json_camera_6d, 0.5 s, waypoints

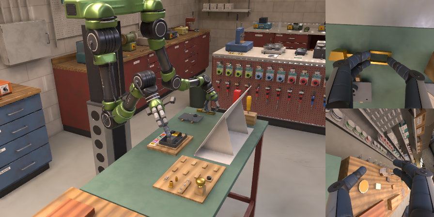R 11 76 1140, 30 67 -68, -29 -61 -74, 60, tips 0 -39 145, 12 38 146, -12 38 146. L 364 18 2234, 2 93 38, 84 19 -51, 36, tips 0 25 145, 12 -29 147, -12 -29 147. Base. Camera 1760, -3 -93 -38
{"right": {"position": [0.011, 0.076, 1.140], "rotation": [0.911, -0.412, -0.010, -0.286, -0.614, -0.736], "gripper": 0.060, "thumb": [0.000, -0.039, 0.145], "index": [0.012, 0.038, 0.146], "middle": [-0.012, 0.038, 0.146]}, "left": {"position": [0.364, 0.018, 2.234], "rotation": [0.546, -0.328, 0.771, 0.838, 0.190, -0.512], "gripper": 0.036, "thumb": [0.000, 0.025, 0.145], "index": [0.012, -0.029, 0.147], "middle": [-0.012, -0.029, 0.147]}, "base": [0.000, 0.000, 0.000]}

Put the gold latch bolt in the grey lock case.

{"right": {"position": [0.010, 0.076, 1.139], "rotation": [0.911, -0.413, -0.011, -0.287, -0.613, -0.736], "gripper": 0.061, "thumb": [0.000, -0.040, 0.145], "index": [0.012, 0.038, 0.146], "middle": [-0.012, 0.039, 0.147]}, "left": {"position": [0.317, 0.018, 2.042], "rotation": [0.888, -0.108, 0.447, 0.451, 0.390, -0.803], "gripper": 0.021, "thumb": [0.000, -0.003, 0.133], "index": [0.012, -0.004, 0.139], "middle": [-0.012, -0.004, 0.139]}, "base": [0.000, 0.000, 0.000]}
